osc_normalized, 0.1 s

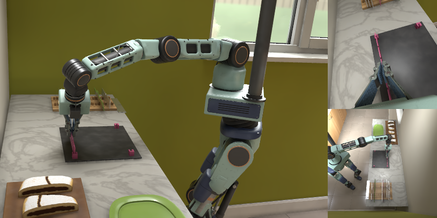R 523 441 51, 26 -45 -85, -87 -49 0, 2. Camera -32 1671 567, 18 -94 -30, -97 -21 8

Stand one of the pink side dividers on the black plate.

[0.000, 0.000, 0.000, 0.000, 0.000, 0.000, 0.91]
